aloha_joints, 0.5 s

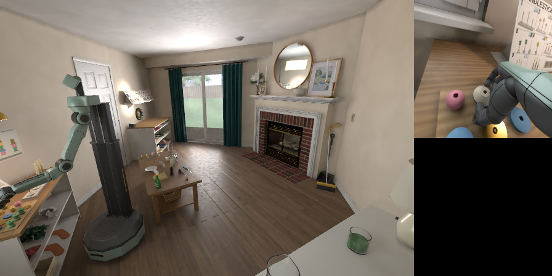R joints 24 25 61 -32 -59 84, 662 -345 13, 32 -1 -95, -2 -100 0, 29, tips 21 23 131, 22 89 132, 8 53 87, -13 49 77. Torso joints 685. Base. Camera 1353 1292 853, -94 -16 -29, -15 99 -4
[0.420, 0.429, 1.072, -0.562, -1.027, 1.462, 0.25, 0.021, 0.023, 0.131, 0.022, 0.089, 0.132, 0.008, 0.053, 0.087, -0.013, 0.049, 0.077, 0.685, 0.000, 0.000, 0.000]

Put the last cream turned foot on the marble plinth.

[0.426, 0.406, 1.206, -0.528, -1.119, 1.390, 0.21, 0.021, 0.026, 0.131, 0.023, 0.087, 0.131, 0.008, 0.053, 0.083, -0.013, 0.050, 0.074, 0.685, 0.000, 0.000, 0.000]
